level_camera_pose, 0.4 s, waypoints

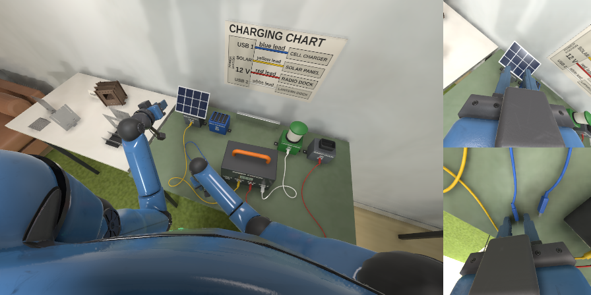R -92 815 285, 0 100 0, 85 0 53, 28. L -259 490 524, 10 39 91, 94 -34 4, 28. Base. Camera 829, 0 84 54, 100 0 0
R477704321500600500585500553028 L435623381510539591594466504028 B500500500

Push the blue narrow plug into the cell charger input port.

R477704321500600500585500553000
